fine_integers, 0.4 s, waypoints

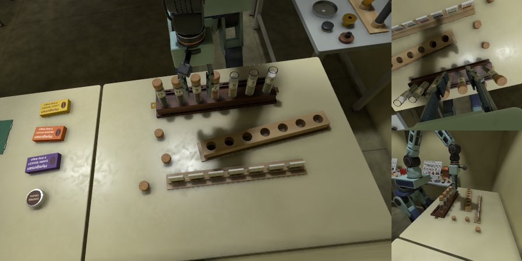R 469 -76 194, 3 1 -100, 0 -100 -1, 52. Base. Camera 868 -79 728, -44 -3 -90, 10 99 -8
46853,-7571,19376,-31352,61,-413,5243,0,0,0

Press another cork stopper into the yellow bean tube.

57536,-17530,14546,-31338,41,-1249,5244,-3,6,-1
